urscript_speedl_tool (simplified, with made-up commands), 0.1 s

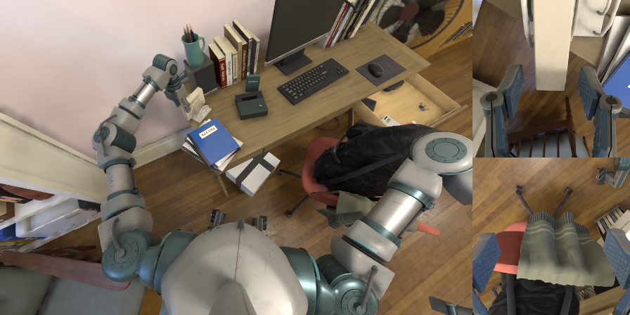R 509 502 -160, 0 100 0, -99 0 14, 96. L -258 658 552, 0 100 0, 84 0 -54, 54. Base. Camera 877, 0 92 40, 100 0 0

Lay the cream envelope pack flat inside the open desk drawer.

right: speedl(in_tool([0.000, 0.000, 0.000, 0.00, 0.00, 0.00]), a=5)
right: rq_move(0)
left: speedl(in_tool([0.000, -0.004, 0.037, 0.00, 0.00, 0.00]), a=5)
left: rq_move(112)
set_base([0.000, 0.000, 0.00])
